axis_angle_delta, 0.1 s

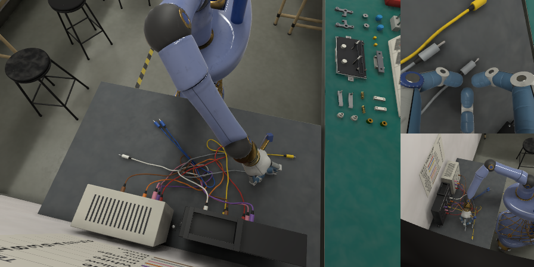R 486 363 32, -4 54 -84, 83 49 27, 15, tips 0 -16 133, 13 8 132, -13 8 133. Base. Camera 727 165 809, -39 -7 -92, -22 98 2

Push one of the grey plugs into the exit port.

position: -0.2 0.2 -0.4; rotation: 0.87 0.36 0.34 0.7; gripper: 1.4; thumb: 0.0 0.0 0.0; index: 0.0 0.0 0.0; middle: 0.0 0.0 0.0
base: 0.0 0.0 0.0
